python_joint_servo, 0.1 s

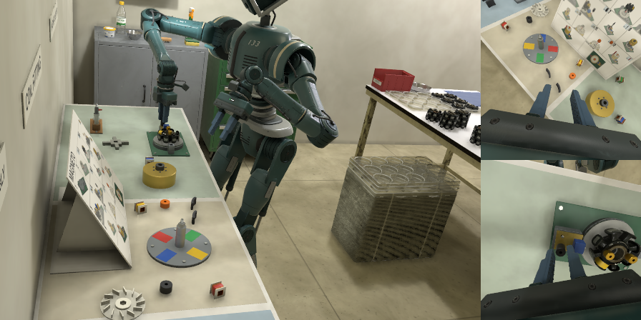R joints 98 42 -120 122 -99 66 -101, 358 -156 926, 1 0 -100, -2 100 0, 23. L joints 29 58 -10 123 -134 96 44, 480 370 1093, 61 15 -78, 24 -97 1, 36. Torso joints 460. Base. Camera 1313 1437 1649, -60 -68 -42, -78 61 14
right.servo_j([1.712, 0.729, -2.094, 2.130, -1.720, 1.150, -1.755])
right.gripper.move(0.023)
left.servo_j([0.500, 1.021, -0.180, 2.155, -2.338, 1.679, 0.769])
left.gripper.move(0.036)
torso.move(0.460)
base.move(0.000, 0.000, 0.000)

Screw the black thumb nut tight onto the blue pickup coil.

right.servo_j([1.730, 0.726, -2.112, 2.131, -1.709, 1.135, -2.281])
left.servo_j([0.505, 1.020, -0.181, 2.155, -2.336, 1.683, 0.769])
torso.move(0.459)
